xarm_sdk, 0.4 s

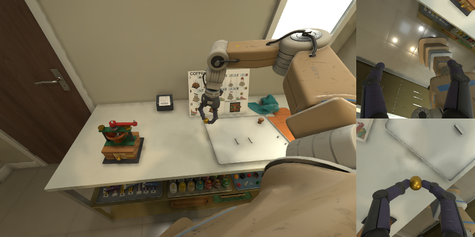R 387 -441 157, 0 0 -100, -100 -9 0, 18, tips 0 -18 145, 0 17 146. L 317 296 439, 0 0 -100, 0 -100 0, 126, tips 0 75 146, 0 -74 147. Base. Head -36 42. Camera 88 -50 587, 60 -43 -67, -58 -81 0
right.set_servo_cartesian([386.9, -440.6, 156.7, 180.0, -0.2, -84.8])
right.set_gripper_position(123)
right.move_thumb(0.0, -17.5, 145.3)
right.move_index(0.0, 17.4, 145.7)
left.set_servo_cartesian([316.8, 296.2, 438.8, -179.9, 0.1, 0.0])
left.set_gripper_position(850)
left.move_thumb(0.0, 74.5, 146.0)
left.move_index(0.0, -74.0, 146.6)
base.move(0.0, 0.0, 0.0)
head.move(-35.7, 41.8)

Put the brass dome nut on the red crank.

right.set_servo_cartesian([418.4, -368.1, 192.2, 179.9, 0.3, -52.0])
right.set_gripper_position(24)
right.move_thumb(0.0, 1.5, 136.1)
right.move_index(0.0, -11.5, 131.4)
left.set_servo_cartesian([316.8, 296.6, 438.6, -179.9, 0.1, 0.0])
